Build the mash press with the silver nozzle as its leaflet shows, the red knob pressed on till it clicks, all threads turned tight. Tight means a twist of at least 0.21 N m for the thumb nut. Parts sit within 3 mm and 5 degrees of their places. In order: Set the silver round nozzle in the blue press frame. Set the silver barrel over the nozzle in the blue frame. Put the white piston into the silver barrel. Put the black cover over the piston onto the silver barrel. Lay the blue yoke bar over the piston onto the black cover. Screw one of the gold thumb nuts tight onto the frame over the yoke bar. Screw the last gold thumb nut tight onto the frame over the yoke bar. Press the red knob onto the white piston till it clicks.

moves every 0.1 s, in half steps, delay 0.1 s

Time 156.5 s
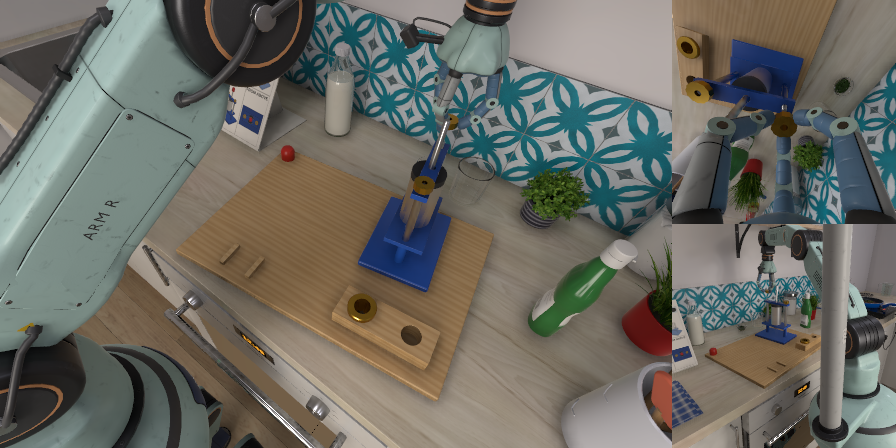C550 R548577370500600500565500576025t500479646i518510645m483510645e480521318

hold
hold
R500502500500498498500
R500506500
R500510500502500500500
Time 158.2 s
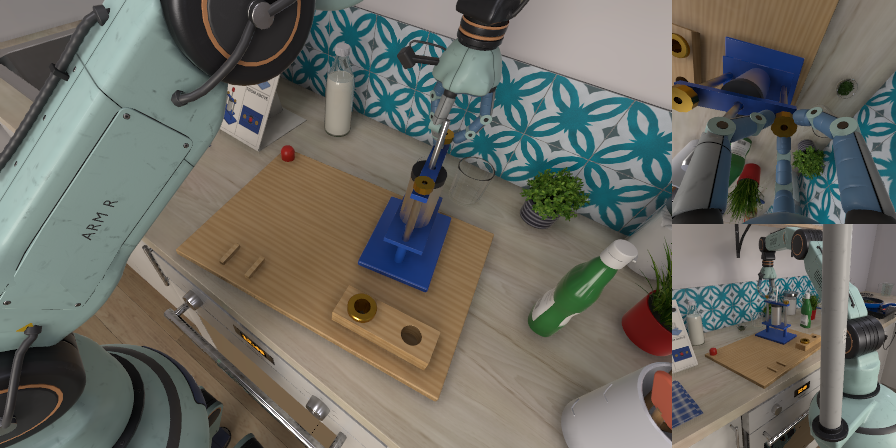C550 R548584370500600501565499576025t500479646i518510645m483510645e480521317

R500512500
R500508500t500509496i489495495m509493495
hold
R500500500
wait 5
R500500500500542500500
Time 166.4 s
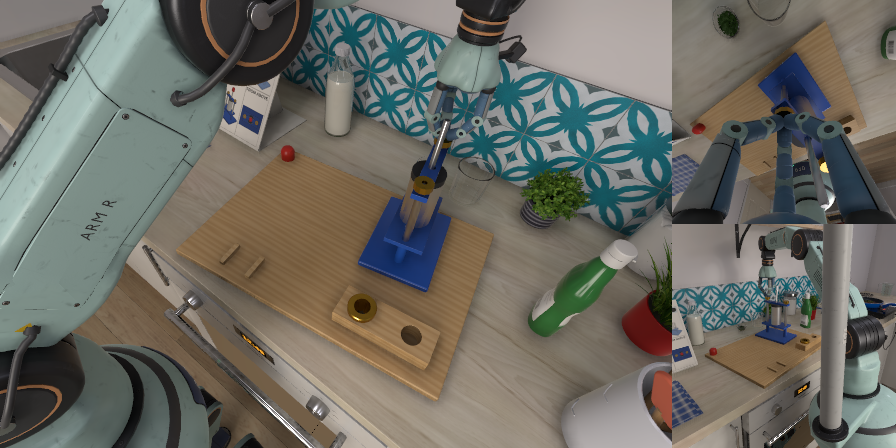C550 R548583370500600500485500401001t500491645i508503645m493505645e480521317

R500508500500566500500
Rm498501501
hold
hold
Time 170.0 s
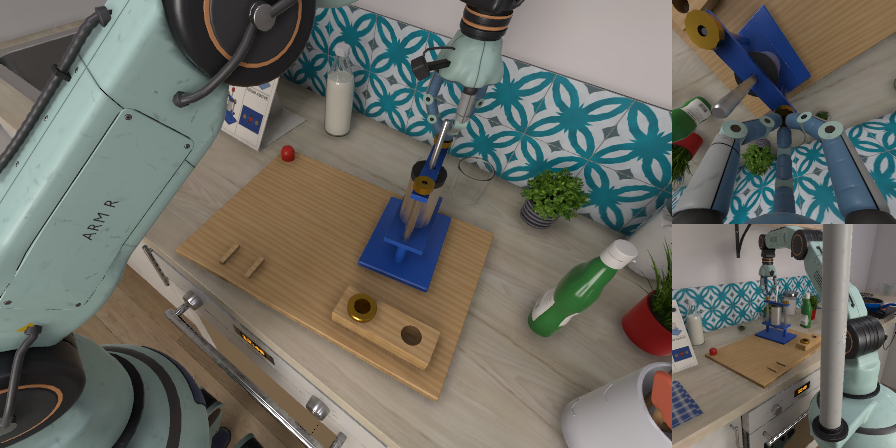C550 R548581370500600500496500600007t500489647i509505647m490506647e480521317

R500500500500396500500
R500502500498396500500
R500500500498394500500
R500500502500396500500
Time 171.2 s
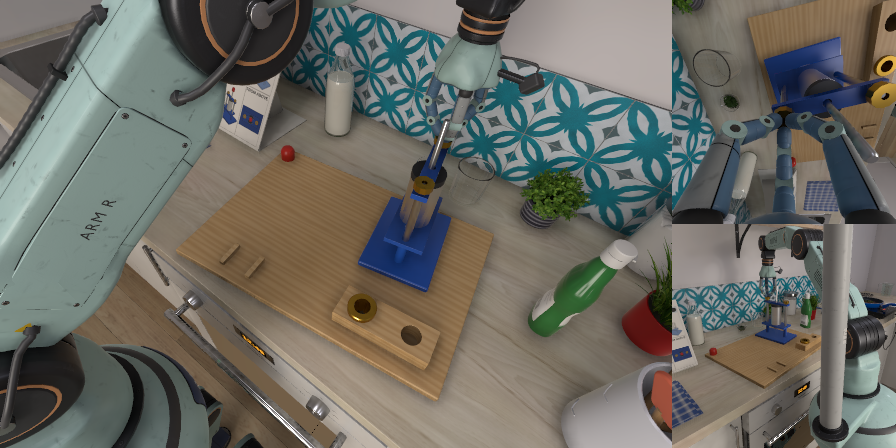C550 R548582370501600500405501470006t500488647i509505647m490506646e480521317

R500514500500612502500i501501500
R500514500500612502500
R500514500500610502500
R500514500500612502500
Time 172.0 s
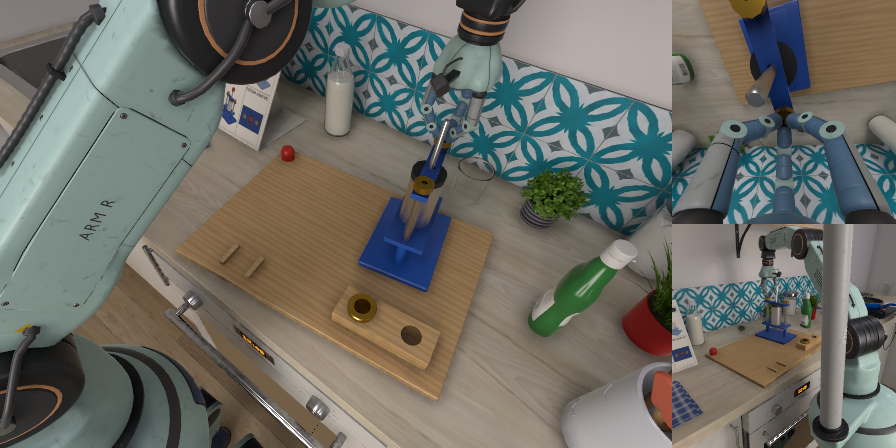C550 R548582370501600500484500599007t500489646i510506646m490506646e479521317

R500514502500612502500
R500514502500614502500
R500514502500612500500t500499500i501501501
R500514502500614500500
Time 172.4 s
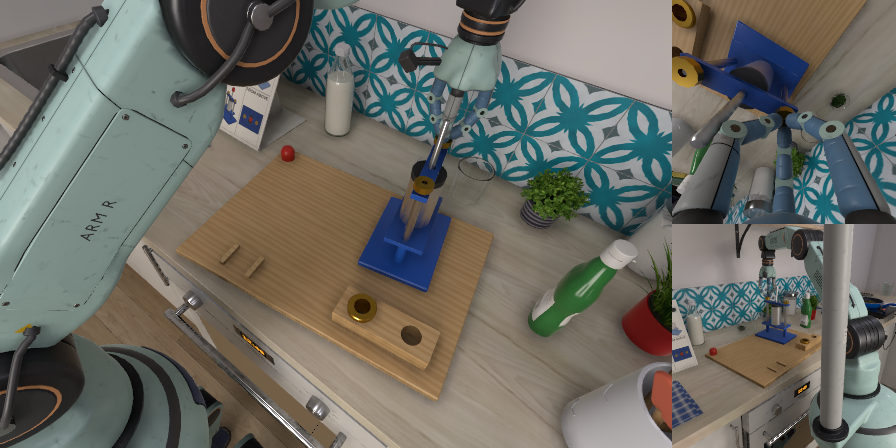C550 R548582370500600500553500585006t500489646i510506646m491506647e480521317

R500514502502610500500
R500514502502612500500t500499501m498499501
R500514502500612502500
R500514502500612502500
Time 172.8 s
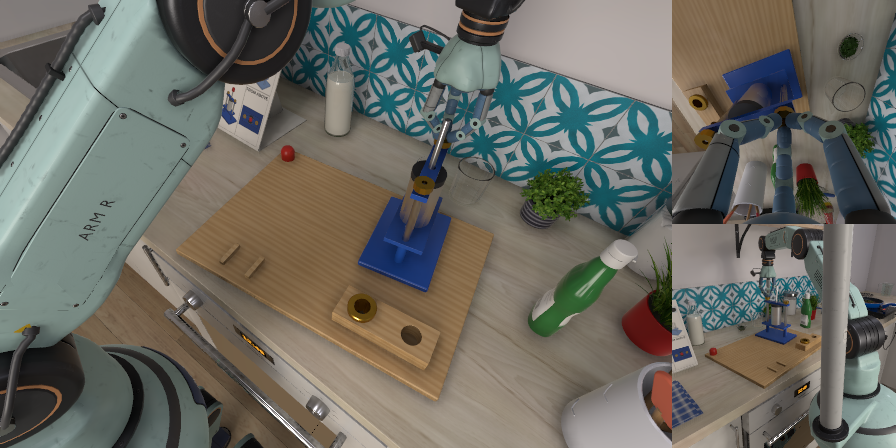C550 R548583370501600500600499509006t500489646i510505646m491506646e480521317

R502514502500612500500t500499501
R500514502500614500500
R502514502500612500500
R502514500500612500500
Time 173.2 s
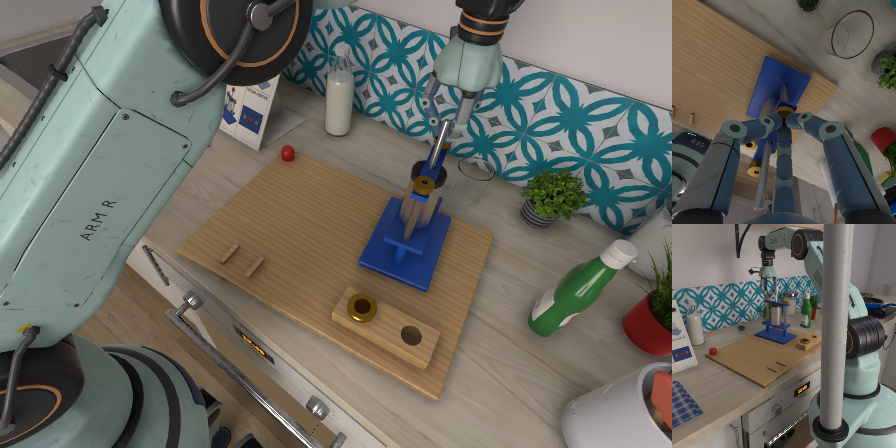C550 R548583370500600500574500433006t500489646i510506646m491506647e480521318

R502516500500612500500m497498501
R502516500500612500500
R502514500500612500500
R502514500500612500500i501502502
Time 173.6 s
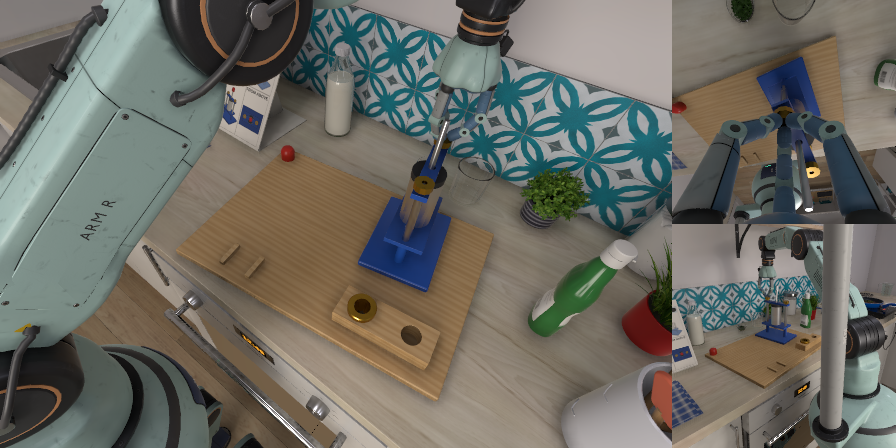C550 R548583370500600500511500401006t500489647i510505646m491506646e480521317

R502514500500612500500
R502514500500580500500
R500516500498534502500
hold
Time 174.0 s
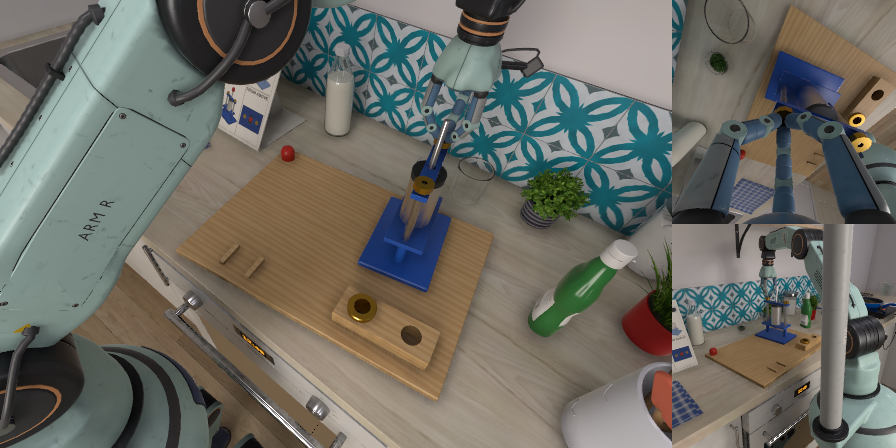C550 R548583370501600501442501418006t500488647i509505647m490505647e479521317

Ri503503501
hold
R502506502
R502496500i503503501m497500500
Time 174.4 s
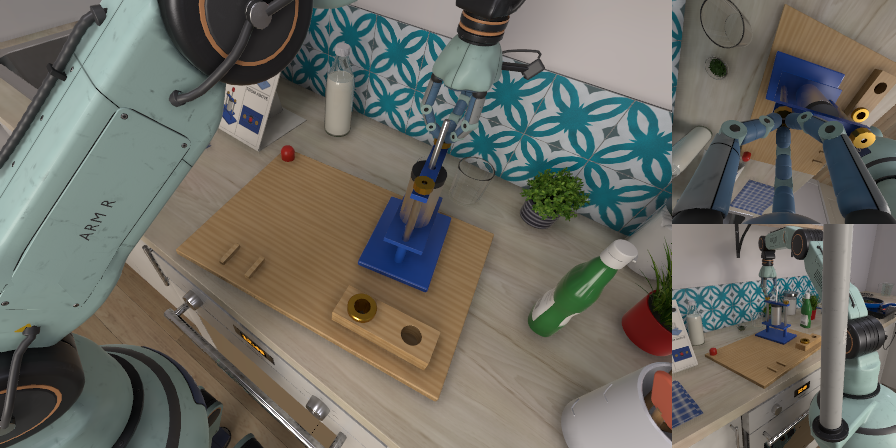C550 R548583370500600500440500420007t500488647i510506647m490505647e479521317

R500492500500470500500
R500492500500424500500i500499500m500501500
R498498500500398500500t500501499i498498499m502501500
R500502500500392500500
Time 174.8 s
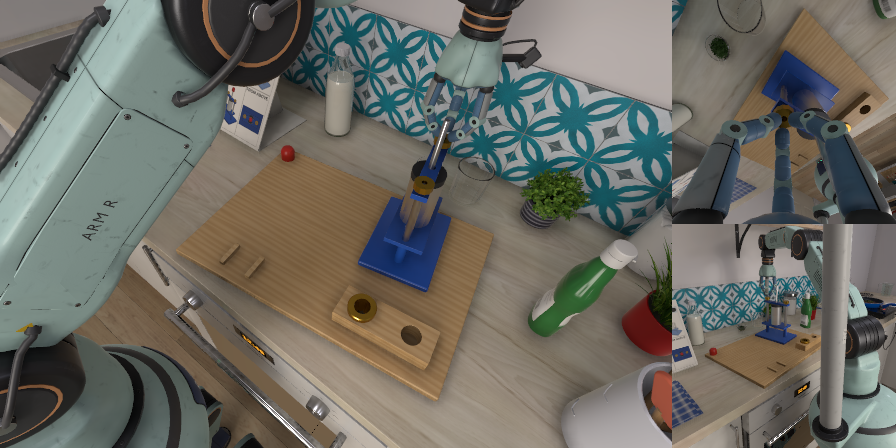C550 R548581370500600500472500404010t500488647i512507647m488505647e480521317

R500500500500390500500
R500500500498392500500
R500500500498390500500
R500500500500390502500
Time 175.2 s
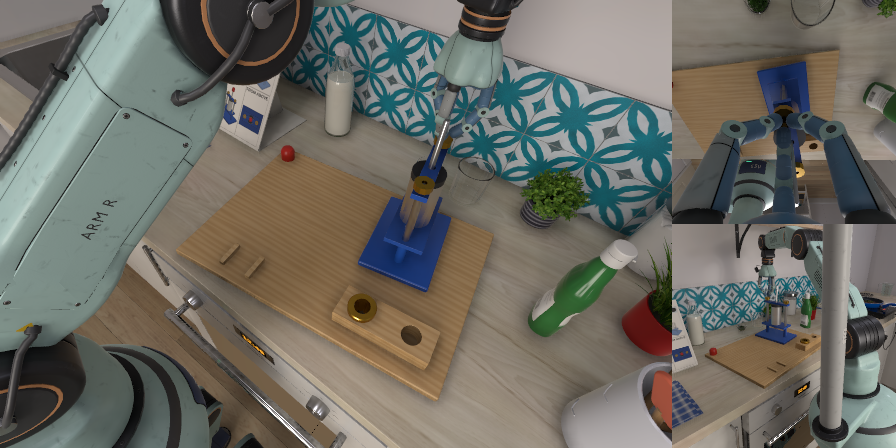C550 R548581370500600500552500414007t500489646i510506647m490506647e479521317

R500500500500392502500
R500502500500390500500
R500502500500388500500
R500500500500388500500
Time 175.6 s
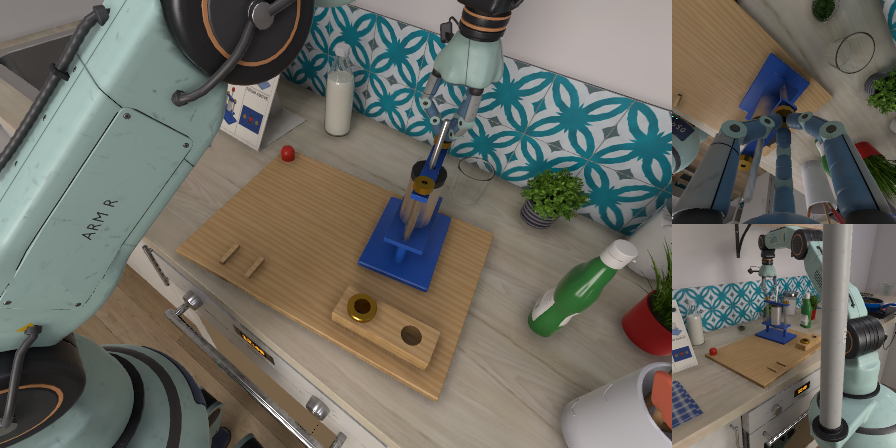C550 R548581370500600500598500479007t500489646i510506647m490506647e479521317

R500500500498390500500
R500500500498394502500
R500500500500390502500
R502500500500392500500
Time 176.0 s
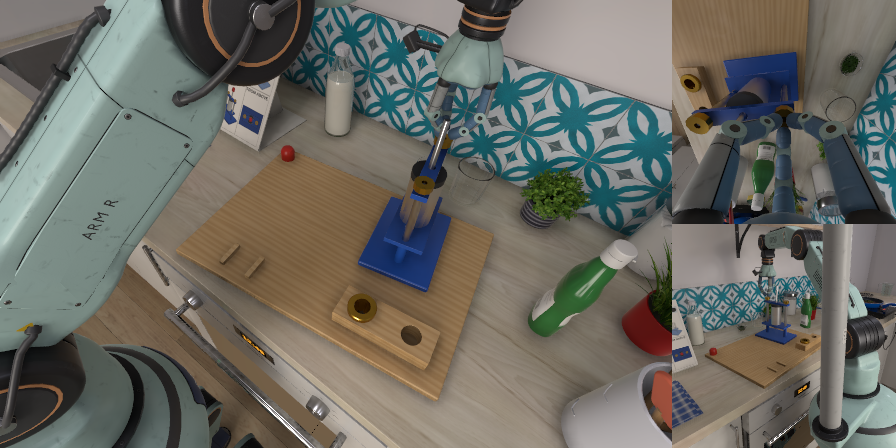C550 R548581370500600500575500566007t500489646i510506647m490506647e480521317

R500500500500392500500
R498502500500390500500
R500502500498390500500
R500500500498390500500
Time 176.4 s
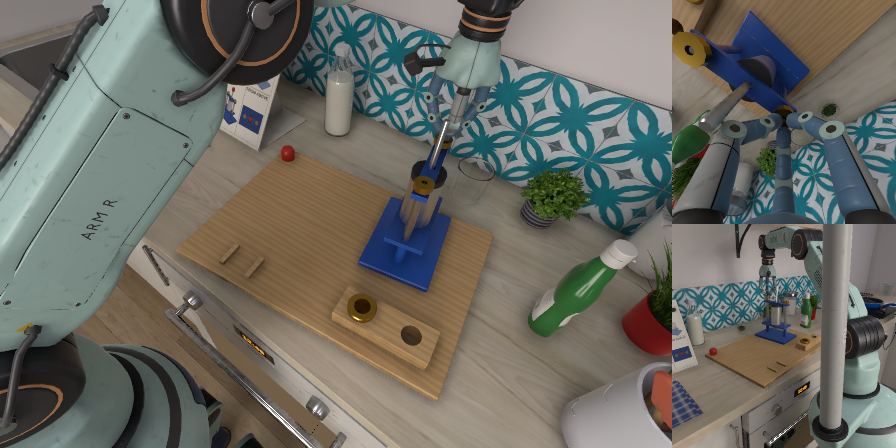C550 R548581370500600500513500599007t500489646i510506647m490506647e480521317

R500500500500392500500
R500500500500388500500
R500500500498390500500
R500500500498392502500
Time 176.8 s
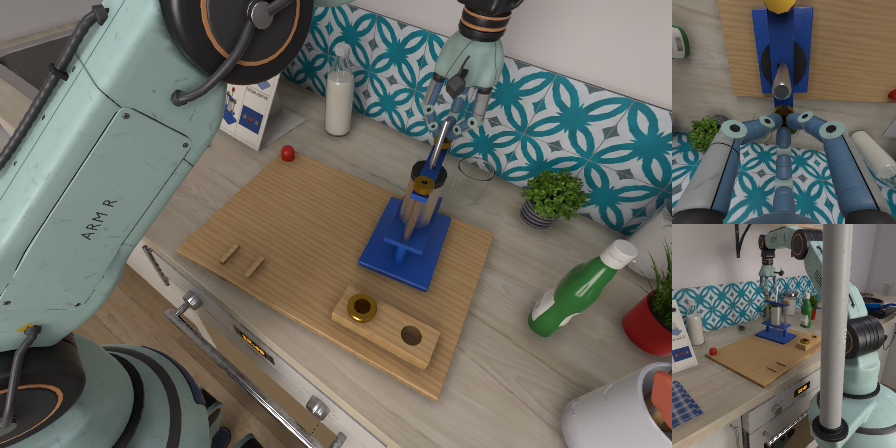C550 R548581370500600500428500570007t500489646i510506647m490506647e479521317

R500500500500392502500
R500500500500390500500
R500500500500390500500
R500500500500394500500
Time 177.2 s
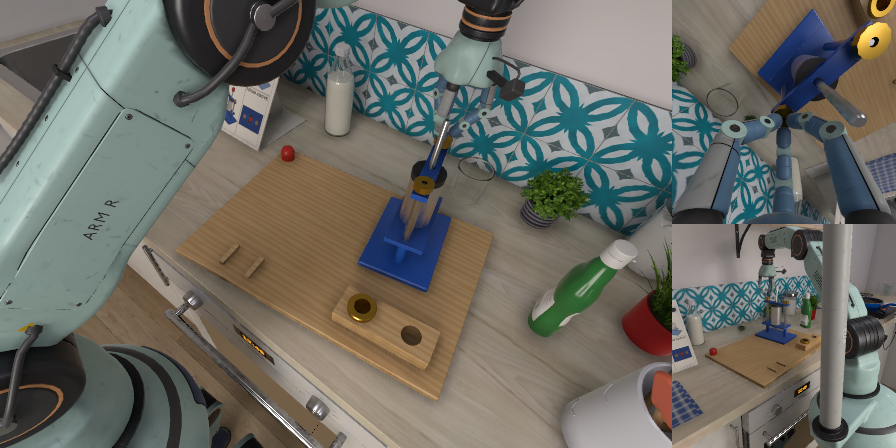C550 R548581370500600500400500495007t500489646i510506647m490506647e480521318

R500508500500424500500
R500518500
R500518500500526500500
R500512500500576500500
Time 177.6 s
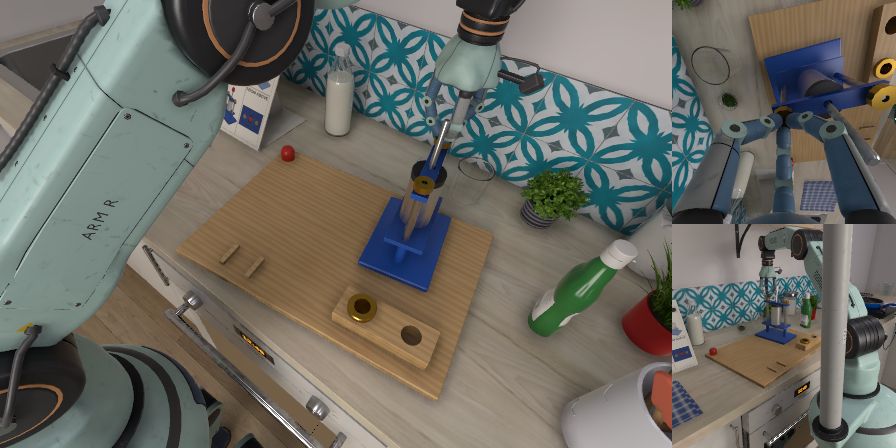C550 R548583370500600500406500465007t500489646i510505646m490505646e480521318

R502512500500604500500
R502512500500612500500t500499501m500501501
R502512500500612500500
R502512500500612500500i499502501
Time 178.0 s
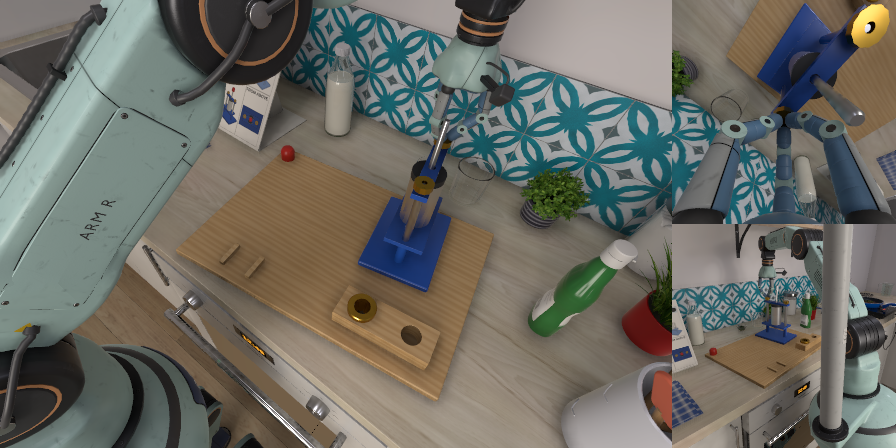C550 R548583370500600500407500538006t500489646i510505646m490506646e479521317

R500512500500610502500
R500512500500610502500t500498501
R500512500500612500500i500503501m499501501
R500512500500612500500
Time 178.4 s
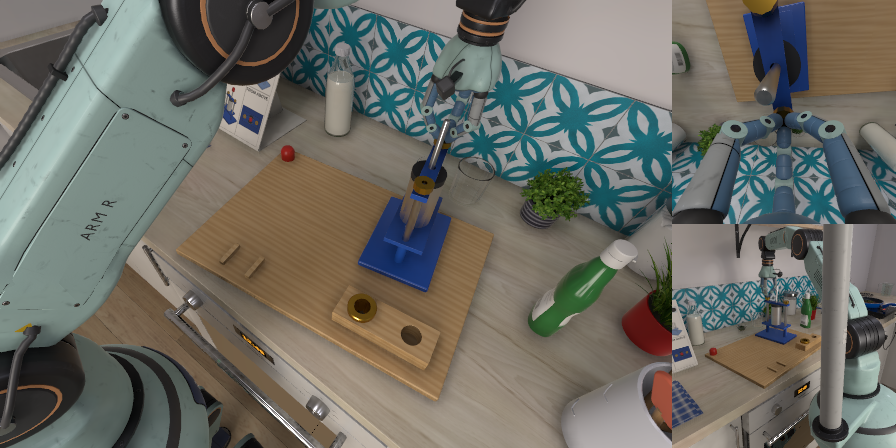C550 R548583370500600501465500594006t500489646i510504646m490506646e480521317

R500512500500610502500
R502512500500612502500t500497501i500503501
R500512500500614502500
R500512500500614500500i500504501m499500501
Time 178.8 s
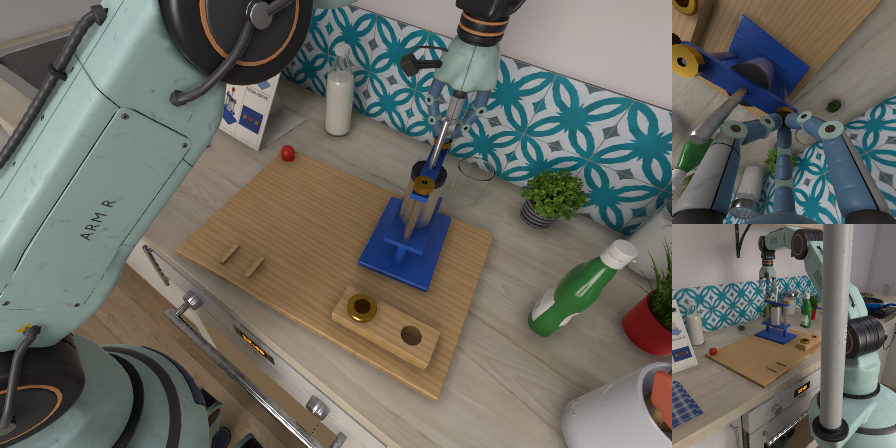C550 R548583370500600500554499584006t500489646i509505646m490506646e479521317

R500512500500610500500
R500512500500612502500t500497502
R500512500500612502500
R500512500500612500500i501503502
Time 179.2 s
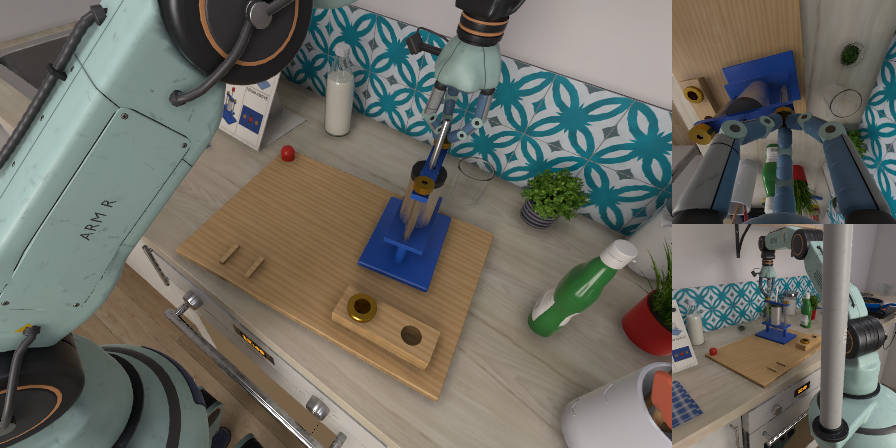C550 R548583370500600500596500529006t500489646i509506646m491507646e479521317

R500514502500612500500m498498501
R500514502500612500500
R502514500500612500500i502502501
R500514500500612500500
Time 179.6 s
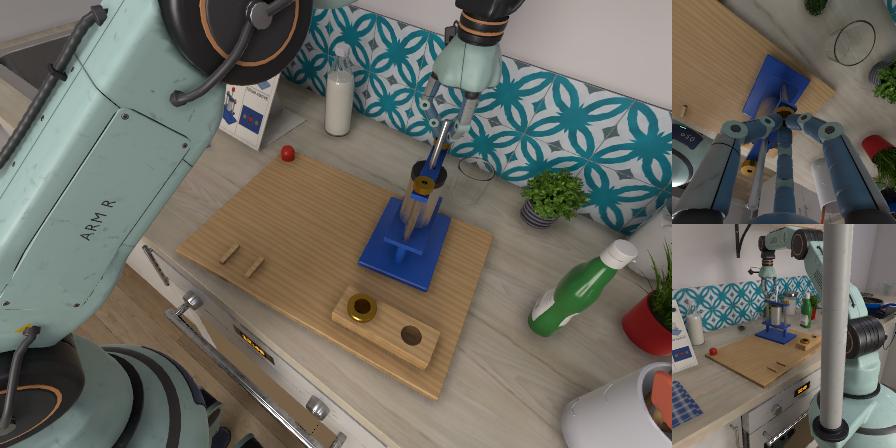C550 R548583370501600500586499449006t500489647i509506647m491507647e479521317

R500514500500610500500t500496502i503502501
R500514502500612500500m497498501
R502514502500612500500
R502514502500610500500m497498501
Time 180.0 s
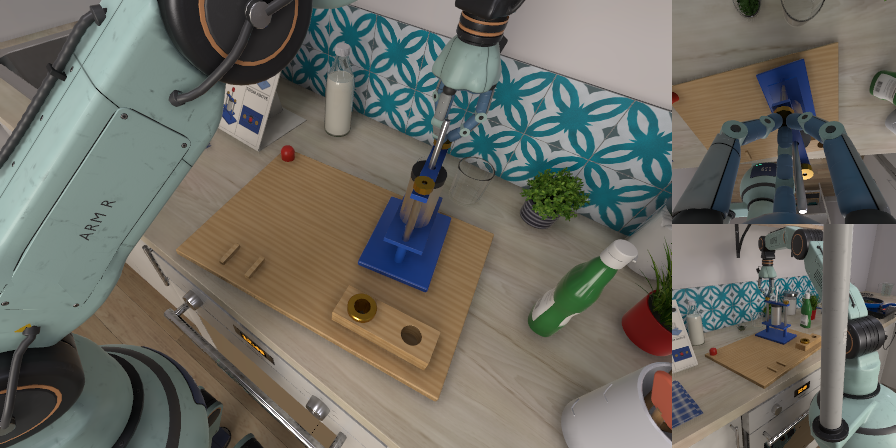C550 R548583370501600500521500402006t500489647i509506647m491506647e479521317

R502514500500612500500m496498501
R502514500500612500500m496497501
R502514502500578500500
R502514502500536502500t500496501i503501501
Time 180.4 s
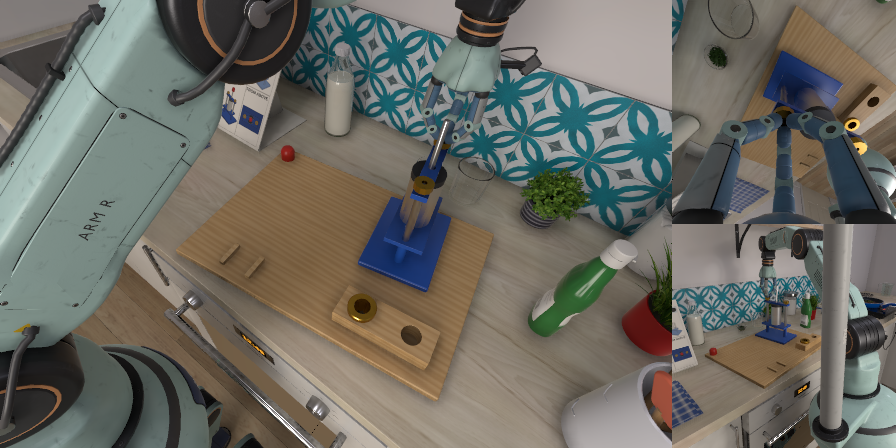C550 R548583370501600501443501418006t500489647i510506647m491505647e479521317

R502514502498510502500
hold
R502512502m496499501
R502504502500502500500
R502494502500500500500t500497502
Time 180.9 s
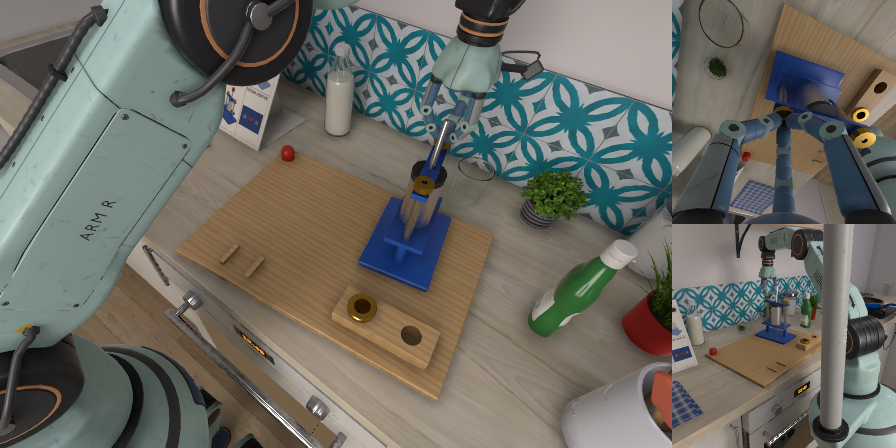C550 R548583370500600500440500420007t500488646i510506646m491505646e480521317

R502492500500468500500
R500494500500424500500t500501500i500499500m501501500
R500498500500400500500t500503499i498499500m502502500
R500500500498392500500i498499499m503502499
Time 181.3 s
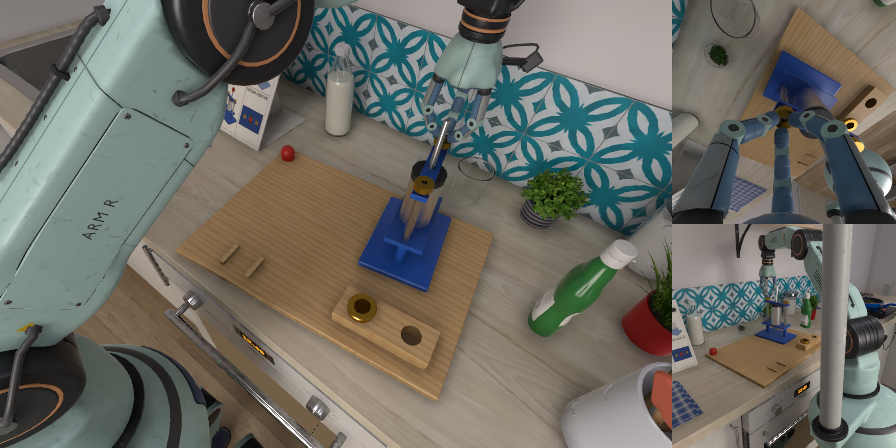C550 R548582370500600500463500407012t500485648i512507647m487504647e480521317

R500500500498390500500t500502499
R500500500500390502500
R500500500500388502500
R500502500500392500500
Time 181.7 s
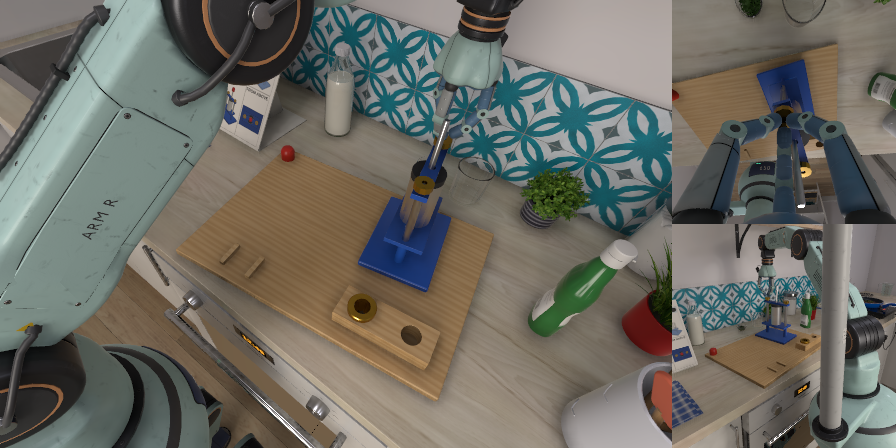C550 R548582371500600500543500409007t500488647i510506646m490506646e480521318

R500500500500390500500
R500500500500390500500
R500500500500392500500
R500500498498392502500
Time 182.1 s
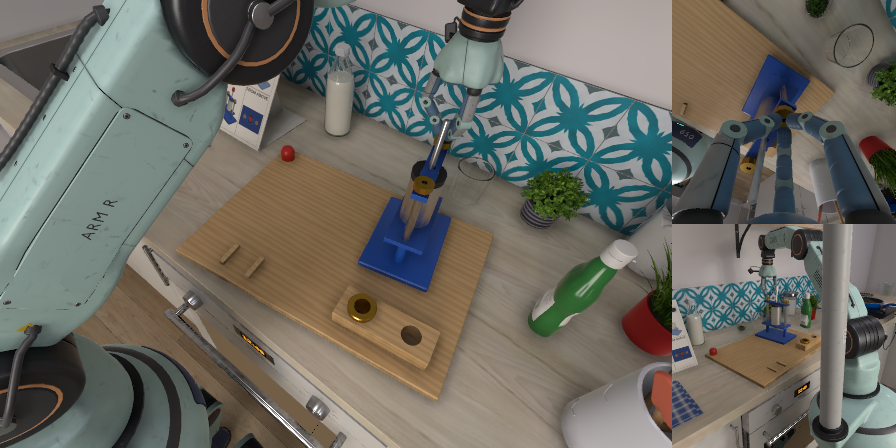C550 R548582371500600500595500470007t500488647i510506646m490506646e479521317

R500500498498392502500
R500502500500392500500
R500502500500390500500
R500500500500390500500
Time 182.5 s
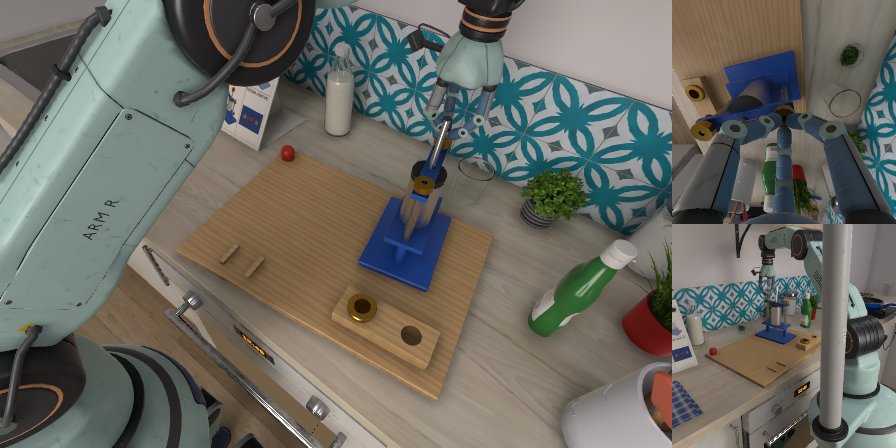C550 R548582370500600500587500548007t500488647i510506646m490506646e480521317

R500500500500392500500
R500500500498390500500
R500500500498390500500
R500500502500392502500
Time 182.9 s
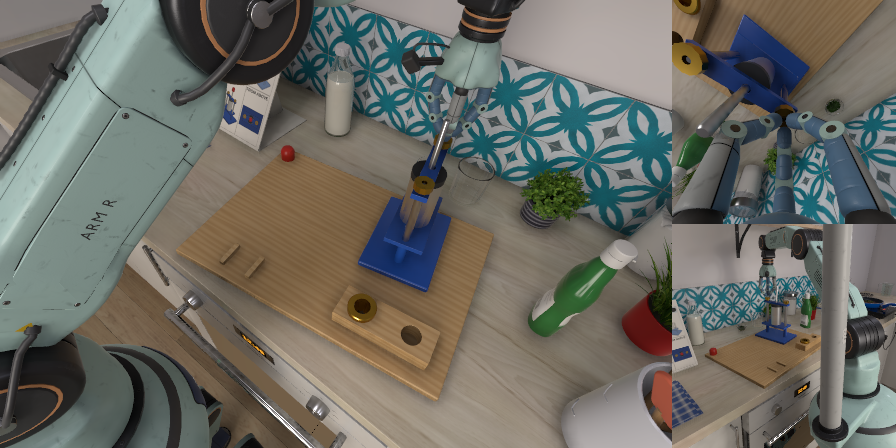C550 R548582370500600500523500597007t500488647i510506646m490506646e479521317

R500500500500390502500
R500502500500390500500
R500500500500390500500
R500500500498388500500
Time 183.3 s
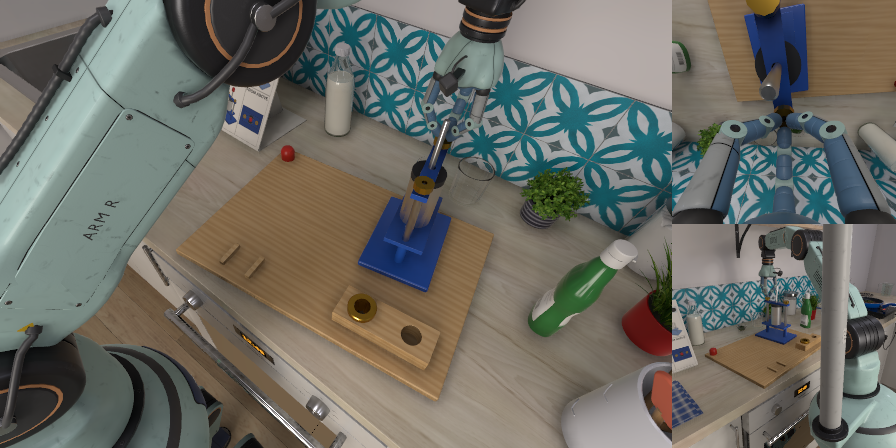C550 R548582370500600500437500578007t500488647i510506646m490506646e480521317

R500500500500388500500
R500500500500392500500
R500500500500392500500
R500500500500392500500
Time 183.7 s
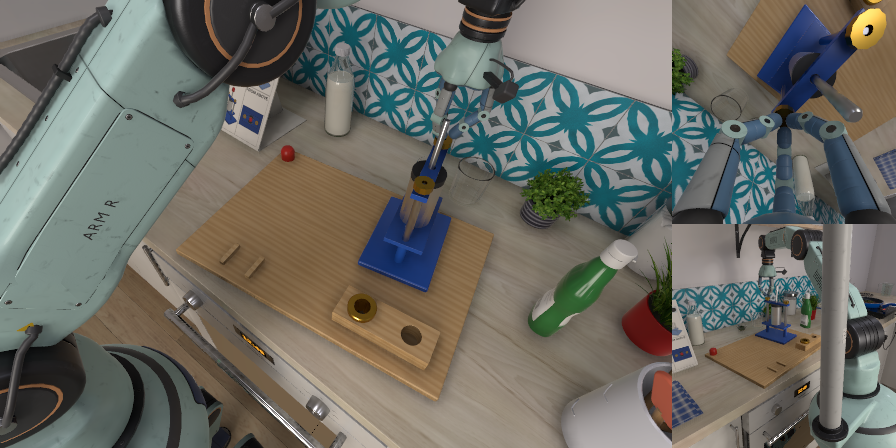C550 R548582370500600500401500516007t500488647i510506646m490506646e480521317

R500508500500424500500
R500518500
R500518500500526500500
R498512500500576500500
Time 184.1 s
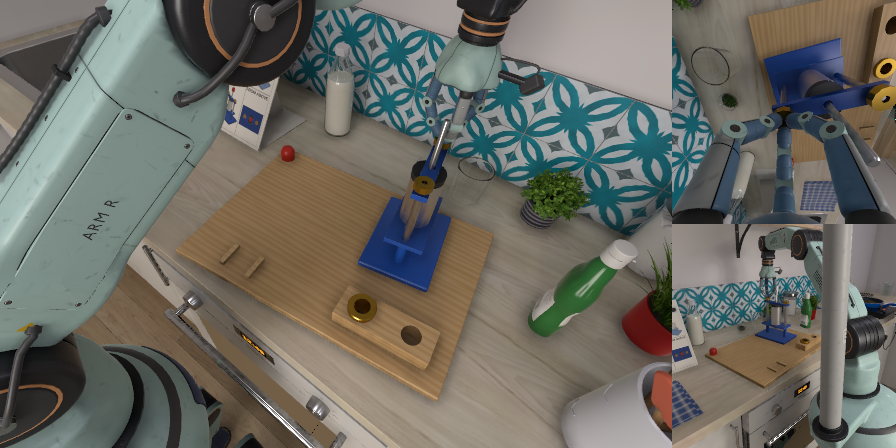C550 R548583370500600500406500465007t500489646i510506646m491506646e480521317

R500512500500602500500m499500501
R500512500500612502500
R500512500500612502500i500500501
R500512500500612502500m499500501
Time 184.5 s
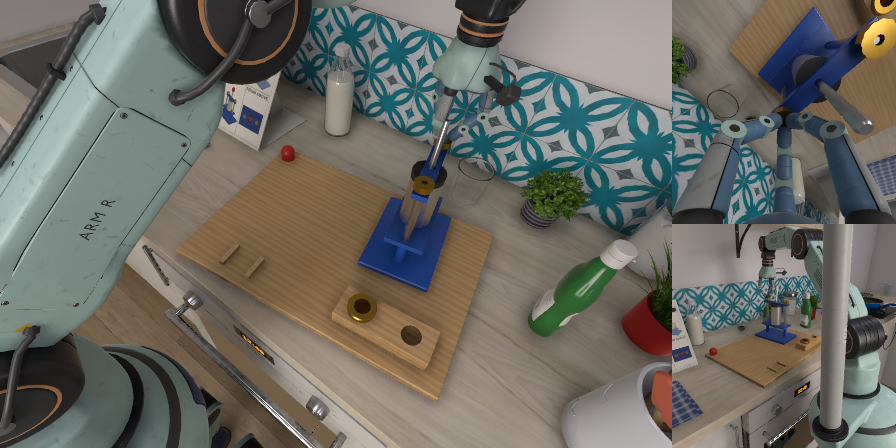C550 R548583370501600501404501527007t500488646i510506646m491506646e479521317

R500512500500612502500
R500514500500612500500
R500514500500612500500m499500501
R500514502500612502500t500500501
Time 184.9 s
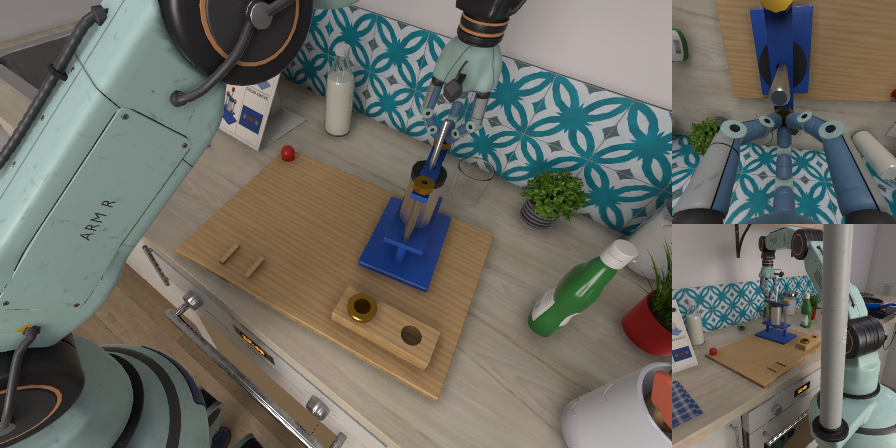C550 R548583370501600500455500589006t500489646i510505646m491506646e479521317

R500512502500610502500
R500514500500614502500i501501501
R500514502500614500500m498500501
R502514502500614500500i501501501
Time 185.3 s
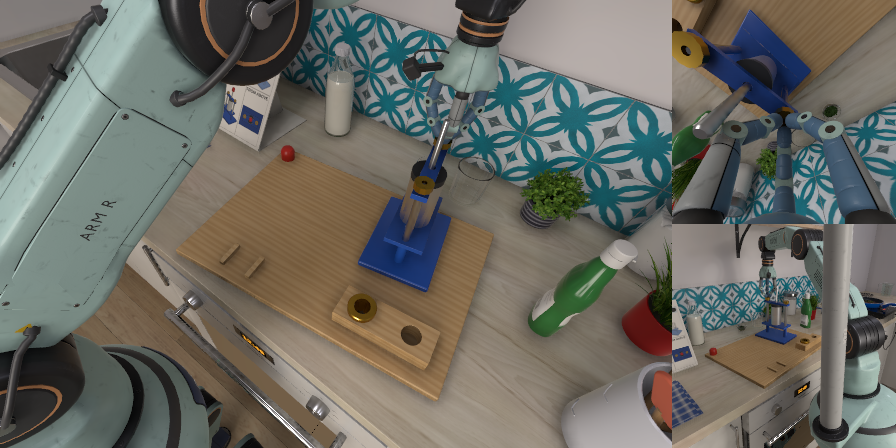C550 R548583370500600500534500594006t500489647i509505647m491506647e479521317

R502514502500610500500t500498501
R502514502502612500500
R502514500502612500500
R502514500500612500500
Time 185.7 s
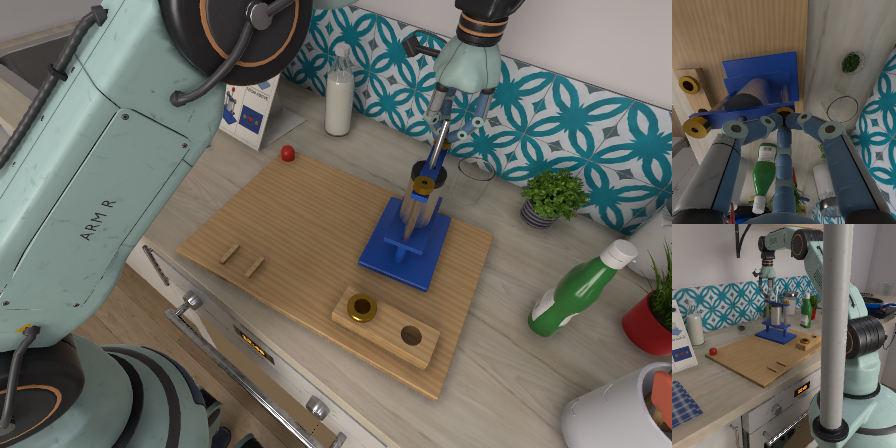C550 R548583370501600500592499539006t500489647i509505647m491506647e479521317

R502514502500612500500m498499501
R502514500500612500500m497499501
R502514500500612500500t500497501
R502514500500612500500i501502501
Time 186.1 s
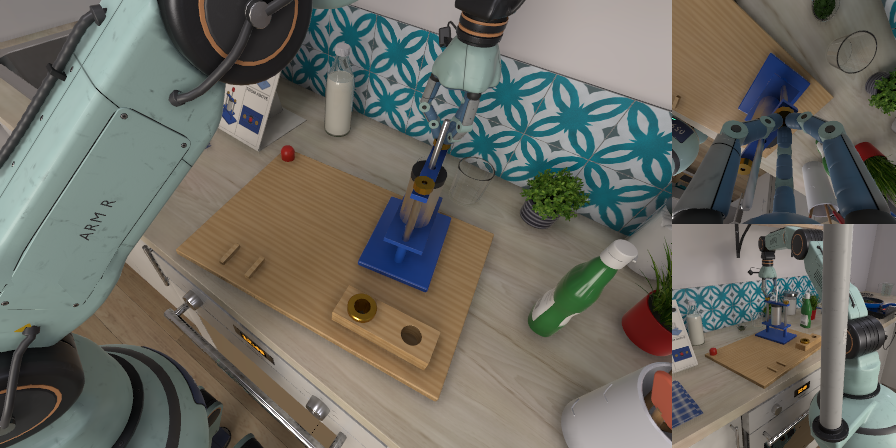C550 R548583370500600500591500458006t500489647i510505647m491506647e479521317

R502514500500612500500
R500514500500612500500
R500514500500612500500
R500514500500612500500i501503501
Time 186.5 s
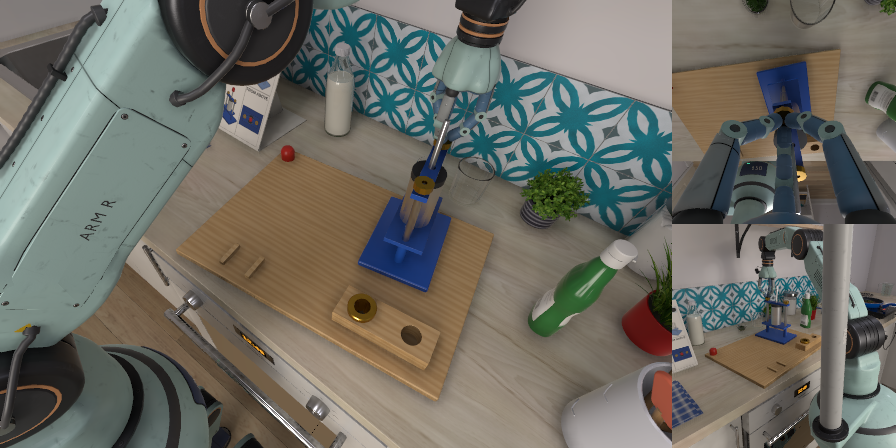C550 R548583370501600500531500405006t500489646i510505647m491506646e479521317

R500514500500610502500m496499501
R502514502500610502500i501504501
R502514502500580500500m496500501
R500512500498536500500i502504501
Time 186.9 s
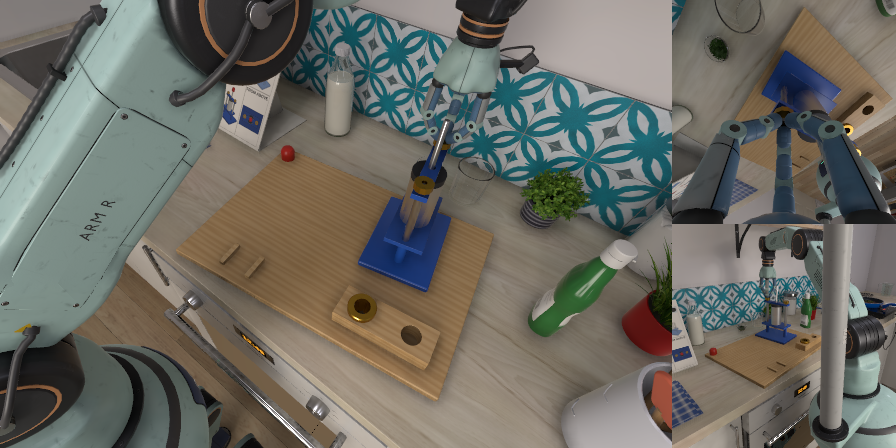C550 R548583370500600501453501412006t500489646i510505646m490505646e480521317

R500512500498510502500
hold
hold
R500504500
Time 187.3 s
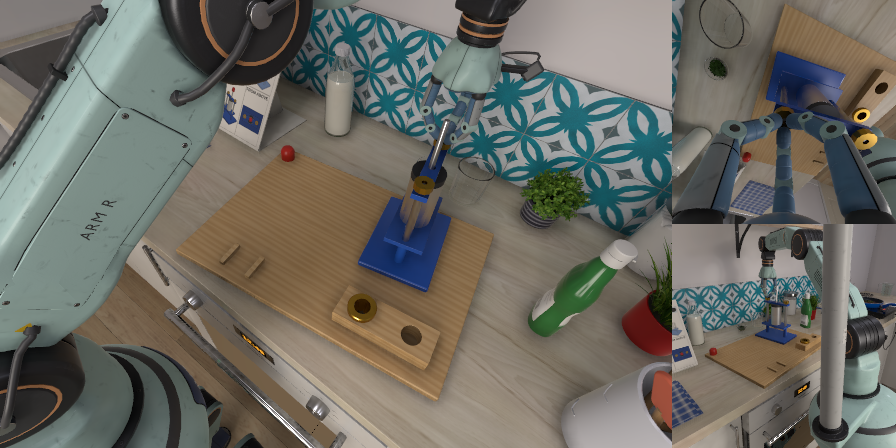C550 R548583370500600500439501420007t500489646i510506646m490505646e479521317

R500494500i502503502m497500502
R500492500500468500500
R500494500500424500500t500501500i500499500m501501500
R500498500500400500500i498497499m503500499
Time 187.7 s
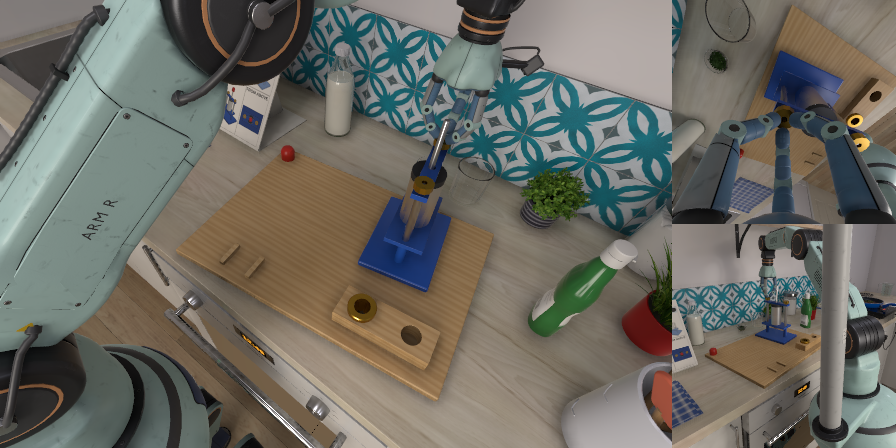C550 R548582370500600500454500411012t500487647i512509648m487505648e479521317

R500500500498392500500
R500500500498390500500
R500500500500392502500
R500502500500390502500
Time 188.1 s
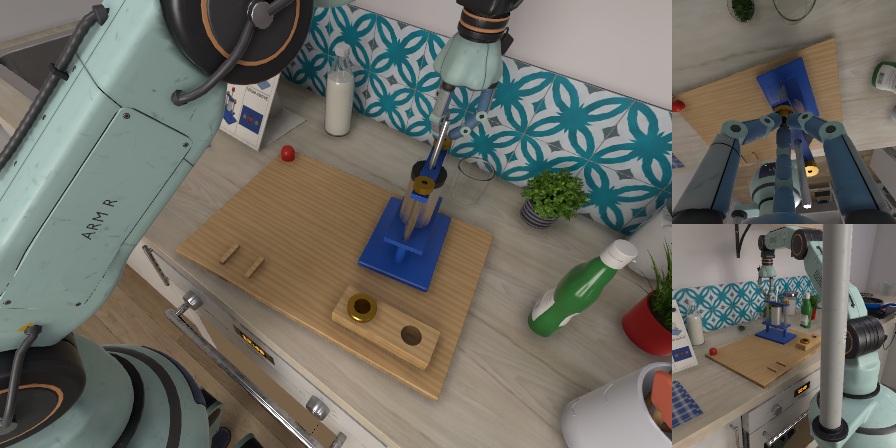C550 R548582370500600500542500409008t500488647i510506647m490506647e480521317

R500502500500390500500
R500500500500390500500
R500500500500392500500
R500500500500390500500
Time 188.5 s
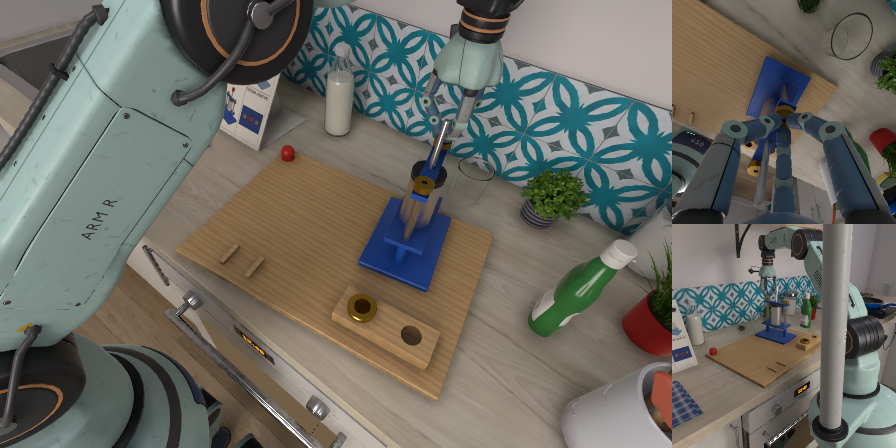C550 R548582370500600500592500460007t500488647i510506647m490506647e479521317

R500500500498392500500
R500500500498390502500
R500502500500392502500
R502502500500392500500
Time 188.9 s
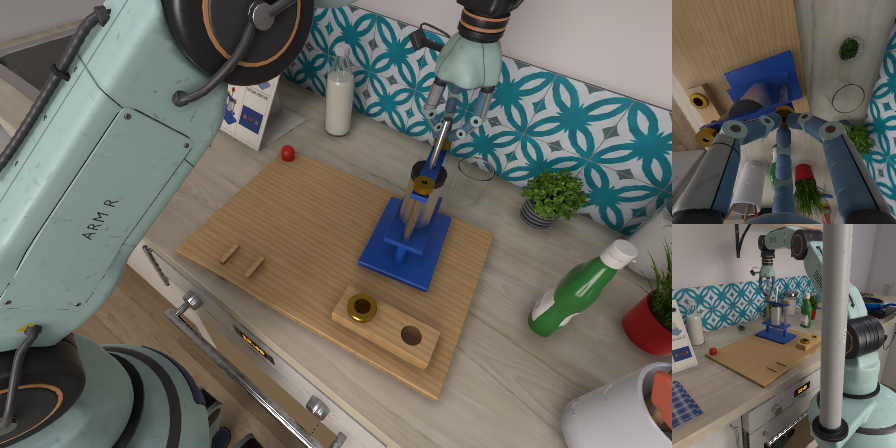C550 R548582370500600500592500540007t500488647i510506647m490506647e480521318

R500500500500390500500
R498500500498392500500
R500500500498390500500
R500500500500390502500
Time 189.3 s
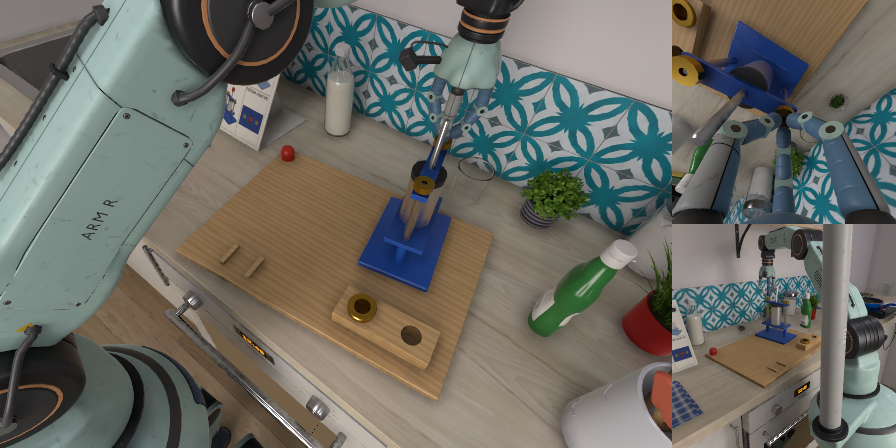C550 R548582370500600500534500594007t500488647i510506647m490506647e479521317

R500500500500390502500
R500500500500392500500
R500500500500392500500
R500500500500392500500
